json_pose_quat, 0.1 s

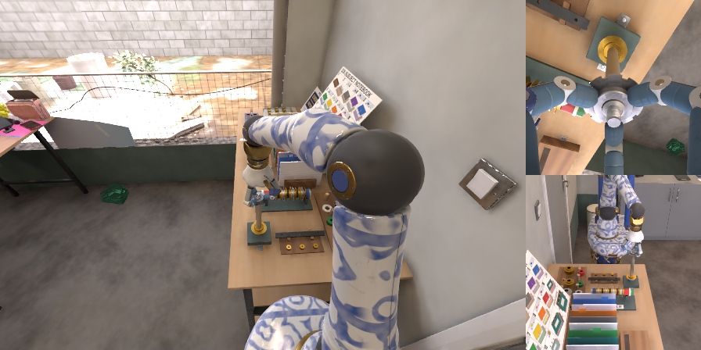R 475 138 214, 0 1 -100, 8 100 1, 30, tips 0 -24 131, 20 11 132, -19 11 132. Base. Camera 22 147 734, 74 -4 -68, -5 -100 0
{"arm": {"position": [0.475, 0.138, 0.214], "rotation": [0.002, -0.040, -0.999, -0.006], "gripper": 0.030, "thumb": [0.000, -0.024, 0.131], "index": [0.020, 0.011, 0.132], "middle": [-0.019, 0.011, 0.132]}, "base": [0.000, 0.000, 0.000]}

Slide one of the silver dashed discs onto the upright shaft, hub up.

{"arm": {"position": [0.480, 0.134, 0.214], "rotation": [0.001, -0.041, -0.999, -0.005], "gripper": 0.015, "thumb": [0.000, -0.021, 0.130], "index": [0.017, 0.008, 0.130], "middle": [-0.015, 0.009, 0.130]}, "base": [0.000, 0.000, -0.001]}
